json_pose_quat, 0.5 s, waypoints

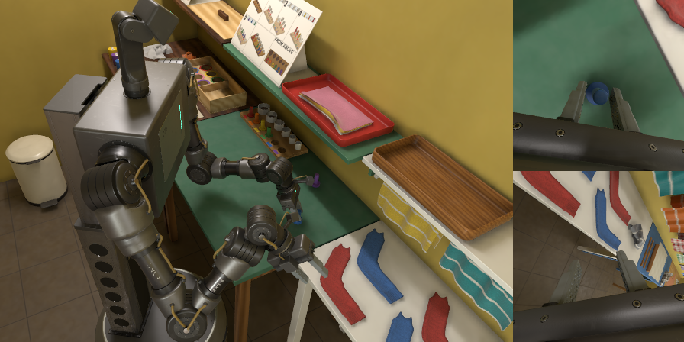R 549 -251 270, 69 -6 -72, 72 -6 69, 50. L 518 176 39, 42 -5 -91, -12 -99 0, 34. Base. Camera 435 -893 1155, -6 75 -66, 99 12 5
{"right": {"position": [0.549, -0.251, 0.270], "rotation": [0.276, 0.685, 0.626, 0.252], "gripper": 0.050}, "left": {"position": [0.518, 0.176, 0.039], "rotation": [0.012, 0.975, -0.057, 0.216], "gripper": 0.034}, "base": [0.000, 0.000, 0.000]}

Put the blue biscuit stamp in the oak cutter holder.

{"left": {"position": [0.521, 0.175, 0.036], "rotation": [0.013, 0.974, -0.057, 0.217], "gripper": 0.031}}
